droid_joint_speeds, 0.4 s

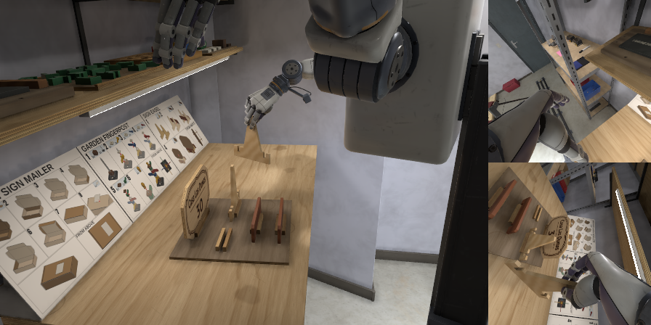R joints 63 68 -75 98 107 -36 -86, 591 -293 1152, 58 -1 -81, 4 100 2, 5, tips 15 35 124, 24 54 125, 6 54 125, -10 43 55, -22 42 50. L joints 9 136 31 134 -57 102 -23, 313 310 1455, 29 -6 -95, 21 -97 12, 96, tips 15 12 123, 21 -106 124, 4 -106 125, -13 -107 122, -28 -104 102. Torso joints 930. Base. Camera -92 738 1488, 54 -76 -36, -83 -56 -5

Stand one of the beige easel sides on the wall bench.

[-0.42, -0.26, 0.22, -0.68, 0.52, -0.25, -1.10, 1.00, 0.000, 0.000, 0.000, 0.000, 0.000, 0.000, 0.000, 0.000, 0.000, 0.000, 0.000, 0.000, 0.000, 0.000, 0.000, 0.01, -0.01, -0.01, 0.00, 0.00, 0.00, 0.00, 0.00, 0.000, 0.000, 0.000, 0.000, 0.000, 0.000, 0.000, 0.000, 0.000, 0.000, 0.000, 0.000, 0.000, 0.000, 0.000, 0.000, 0.000, 0.000, 0.000]
